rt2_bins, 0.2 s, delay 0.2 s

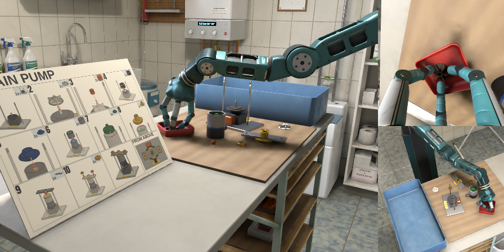R 631 390 34, 17 12 -98, -97 -16 -19, 34, tips 0 -26 153, 21 12 152, -22 13 152. Base. Camera -196 1160 371, 67 -68 -29, -71 -70 2

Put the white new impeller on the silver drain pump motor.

0 128 128 142 128 128 128 195 128 128 128 128 128 128 128 128 128 128 128 128
